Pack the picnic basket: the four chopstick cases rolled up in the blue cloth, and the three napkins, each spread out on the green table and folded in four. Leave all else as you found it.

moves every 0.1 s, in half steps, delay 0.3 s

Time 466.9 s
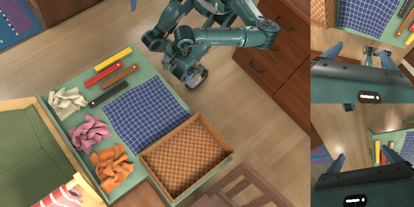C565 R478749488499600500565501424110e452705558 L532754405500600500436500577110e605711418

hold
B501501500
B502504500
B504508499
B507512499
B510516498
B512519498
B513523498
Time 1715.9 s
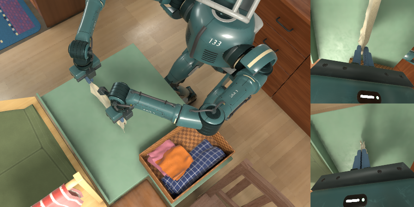C565 R445773403501600500574499567002e462715475 L480773361501600500575500566009e552723341

R502504501499500502500 L502504501499500502500
R506508502498500503500 L505508504498500503500
R509512504495500506500 L508512506495500506500
R513516509493500510500 L513516509493500510500
R517520515492500511500 L518518516492500511500e523494482
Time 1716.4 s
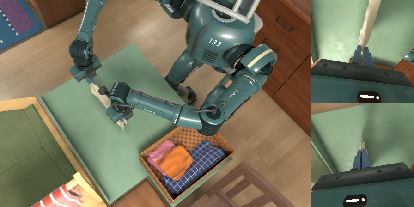C565 R445774403500600500574500567002e462715476 L481773361500600499575501566009e552723341

R523518517491500513500 L524516518491500513500e526488482
R527516517491498513500 L527514520491500513500
R526512519491498513500e503490537 L527514520492500511500
R526514519491498513500 L526514519492500511500
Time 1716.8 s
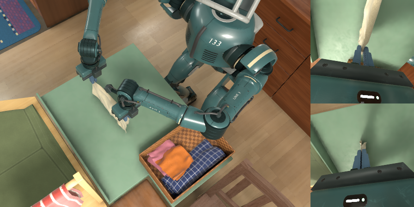C565 R448778405492600494574509567002e462715481 L484777364492599493575510565009e556723338

R526516519492498511500 L526516519492500511500
R524520518492500511500 L524520518492500511500
R524522518492500511500 L524522518493502510500
R523522517493498510500 L523522517493502510500
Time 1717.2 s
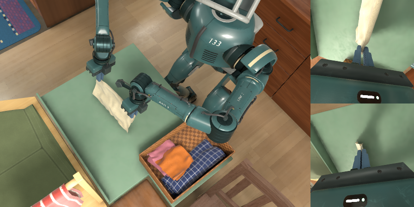C565 R454781409483598487572522566002e462713489 L489780368483598486573522564009e561721335

R523522517493498510500 L523524517493500510500
R523526517495498511500 L523524517494500508500
R523524517496498509500 L523524517494500508500
R523524517495496506500 L523526517494500508500
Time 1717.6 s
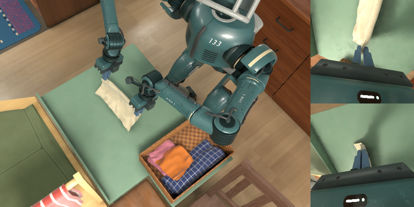C565 R459785413475595481569531565002e462714495 L494785372475595481572532562009e563722333

R523526517495496506500 L523526517495500506500
R523528517497496508500e493530512 L524526518496500505500
R523526517497498508500e492544511 L524526515496500505500
R523526517498498506500e493542510 L523526517496500505500
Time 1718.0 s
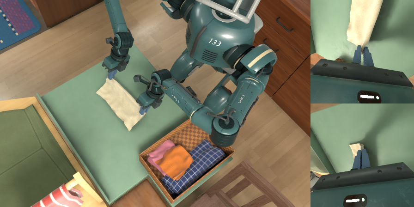C565 R464791417469592477565538565002e461717498 L499790375469592476569539561009e564724333

R523526517499496504500e495540511 L523526517498500503500
R519524514499496504500e496538509 L519524514499500502500
R516520512e497528508 L518520513499500502500
R513516509499498502500e499518504 L513516509
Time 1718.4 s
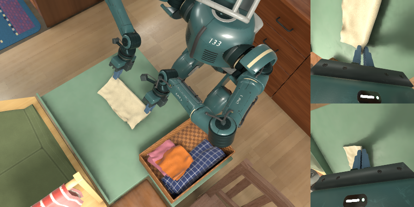C565 R469797420465590474562543566002e460724500 L504796379465590474568543560009e562726333

R508510506e500514503 L508510506
Re500514503
hold
hold
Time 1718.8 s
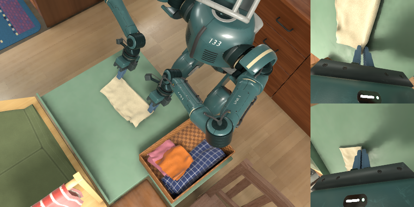C565 R472801423464589473560544567002e459730502 L507800381464589473567545559009e561729333

hold
R500500500500500500510 L500498500500500500505
L500498500499500502510
R500498500 L502498501499500502506
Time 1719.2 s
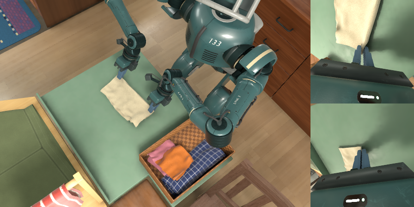C565 R472801423464589473560544567002e459732503 L507800381464589473567545559009e561729333

R502496501500500500503 L502496501
L500496500500500500504
L500498500
hold
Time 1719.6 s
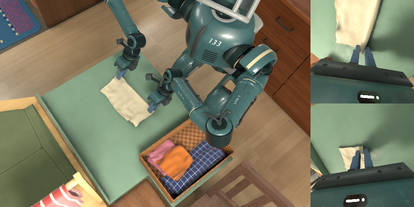C565 R472801423464589473560544567015e459732503 L508800382464589472567545559016e561729333

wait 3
R502492501503500500500 L503494502501500498500
R505484504504498498500 L506484505501498498500
R510470507506494495500 L513470509504496498500e506478499
R511462513510492490505 L516464512508494496504e510476497
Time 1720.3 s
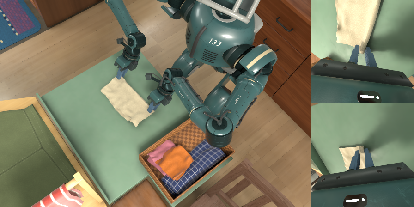C565 R472800423464589473560544567015e459732503 L508799382464589473567545559020e561728333

R503462512513486489500 L508468509512488494500e508482499
R493470510513478492500 L496482505515480493505
R482480507512476494500 L486490505514476495500
R475486507509476494500 L482494504515474496503
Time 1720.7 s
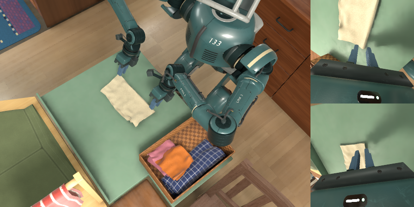C565 R474793425470593477558537572020e460728504 L510793384467591475566541563024e562725333

R474490505506474495500 L478496506514472498500
R472492504502474497500 L477498508513470499500
R472492504502476497500 L477498508510472500500
R472494504502476497500 L476498505510472500504
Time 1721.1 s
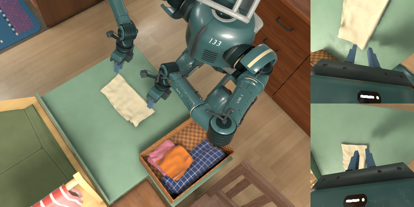C565 R470789427478596480546528584020e461726509 L507791385474595480554531578032e562725333

R473496503501476498500 L475500507510470500500
R472496504501476498500 L477500508511470498500
R473496503501474498500 L477500508510472500500
R473498500501474498500 L477498508510472500504
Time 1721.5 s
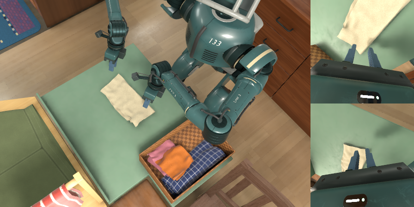C565 R464788427485596478530525592020e463727513 L502790386478596483535524590036e559727335

R474498501501476498500e502496501 L477500508511470498500
R476498499501476498500 L478500506510470497500
R477496498501474498500 L481500506508472499500
R478498496502474497500 L481502506508472499505e485502514
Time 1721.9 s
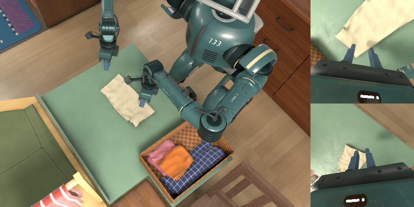C565 R458787428491597477512524596020e463728515 L497790388482597486514516598040e555729338

R478498496502474497500 L481504509508470496500e484502515
R476498495501474498500 L481504509508470496503e484506515
R476498495501474498500 L481504509508470496500e485510514
R478498493501474498500 L481504506508470496503e489504512
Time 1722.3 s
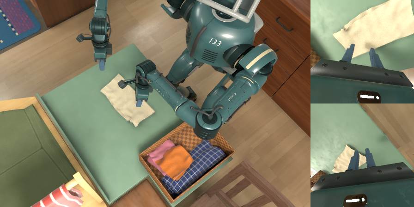C565 R453786427497597477494523597020e463727515 L493790389487599490493509599045e552730340

R476498495501474498500 L481506506508472496500e489504512
R476500495500474497500 L482506507505472496500e488508513
R478498493500474497500 L481506509505470496500
R479500492500474497500 L481510509506470495505
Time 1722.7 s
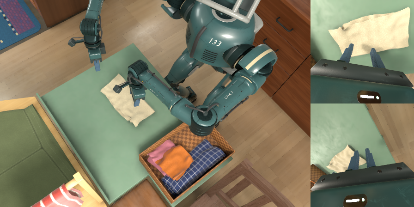C565 R448786426503597478475522594020e462728512 L489792391492599493470504595051e549731343

R477498491498474499500 L482508507506470495500
R479500492498474499500 L484510508505472496503
R482500491498478496500 L484510508505474496500
R484500491500480497500 L485508507504478495503
